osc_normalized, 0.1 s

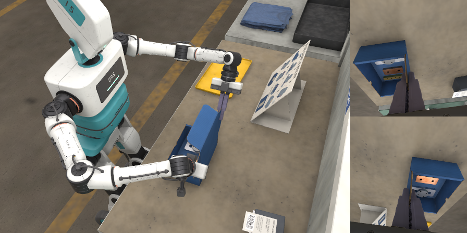R 567 -162 173, 2 57 -82, -100 4 0, 2. L 578 121 173, -2 -57 -82, 100 -3 0, 2. Base. Camera 794 -795 1187, -29 62 -73, 93 36 -7

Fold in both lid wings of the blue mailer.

[-0.010, -0.001, 0.000, 0.002, -0.009, -0.054, 0.98, -0.007, -0.001, 0.000, 0.000, 0.000, 0.057, 1.00, 0.000, 0.000, 0.000]
